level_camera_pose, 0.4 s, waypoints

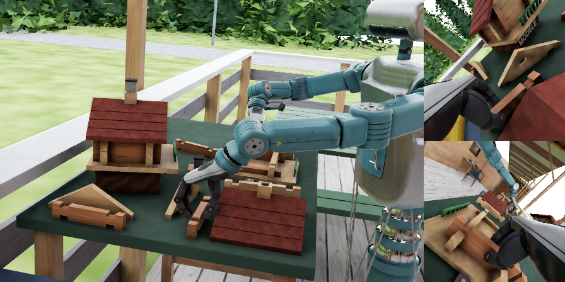R 184 440 1573, -2 97 -24, -21 -24 -95, 14, tips 16 31 124, 21 60 125, 4 60 125. L 5 458 1037, 0 100 0, 98 0 -19, 28, tips 15 -25 125, 21 -68 125, 4 -68 125. Base. Camera 497, 2 27 96, 100 -8 0
R546610643498597476479476405014t500500500i500500500m500500500 L501614509500600500598500481028t500500500i500500500m500500500 B500500500

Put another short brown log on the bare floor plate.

R546610643498597476479476405000t501511497i500494498m500497499 L501617509500600500598500481028
